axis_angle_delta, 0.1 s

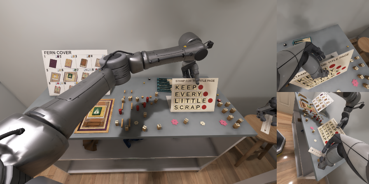R 499 -417 154, 0 0 -100, 50 87 0, 6, tips 17 35 122, 18 67 124, 7 48 71, -11 45 64. L 715 -173 160, -35 -49 -80, -86 -17 49, 43, tips 14 -21 134, 25 -80 135, 6 -81 135, -12 -81 131. Base. Head 14 41. Camera 137 17 534, 73 18 -66, 24 -97 0

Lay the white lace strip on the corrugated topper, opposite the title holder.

right position: 0.0 0.0 0.0; gripper: 0.0; thumb: 0.1 0.5 -0.1; index: 0.1 -0.5 -0.2; middle: 0.0 0.0 0.0; ring: 0.0 0.0 0.0
left position: 0.9 0.2 1.7; thumb: 0.0 0.0 0.0; index: 0.0 0.0 0.0; middle: 0.0 0.0 0.0; ring: 0.0 0.0 0.0
base: 0.0 0.0 0.0
